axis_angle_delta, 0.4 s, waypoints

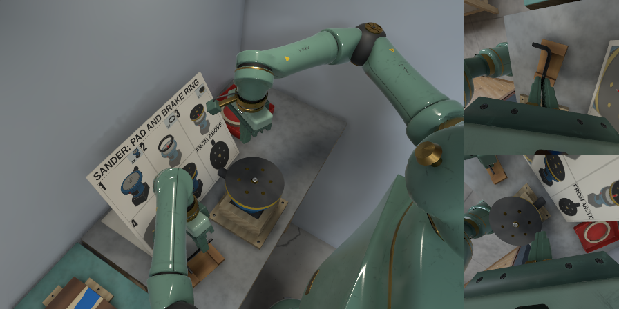R 436 -195 1134, 0 0 -100, 90 -43 0, 0. L 409 31 956, -41 7 -91, 88 -24 -41, 5. Base. Camera 209 309 1810, 27 -53 -81, -85 -52 6

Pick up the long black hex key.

right position: 0.0 0.0 0.0
left position: -1.5 -2.6 8.7; rotation: -0.84 -0.38 -0.39 22.3; gripper: 0.0
base: 0.0 0.0 0.0
